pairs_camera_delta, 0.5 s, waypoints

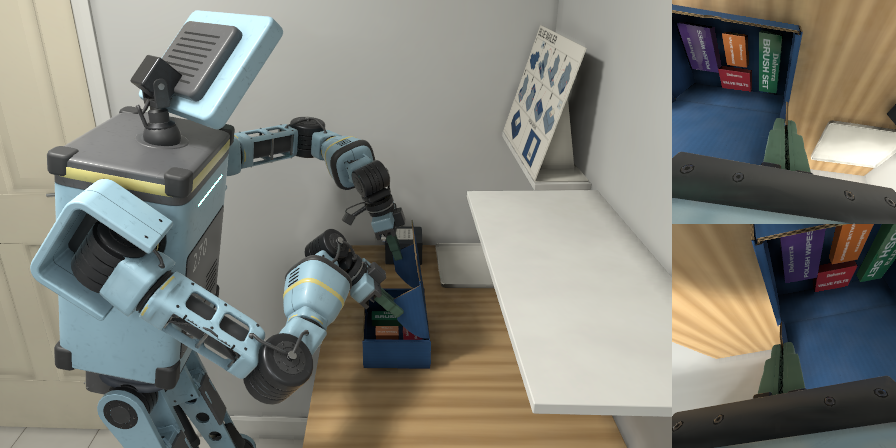R 132 186 1329, 73 63 27, 0 -40 92, 2. L 153 74 1518, 34 87 35, 16 -42 90, 2. Base. Camera 865, -4 -91 -41

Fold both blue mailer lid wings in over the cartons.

R: position x=-18 y=+19 z=+19 rotation rx=+1.1 ry=+14.2 rz=-11.7 grip=-2 | L: position x=-24 y=+25 z=+8 rotation rx=-4.2 ry=-1.6 rz=-17.8 grip=-2 | base forward=+0 left=+0 turn_left=+0.0
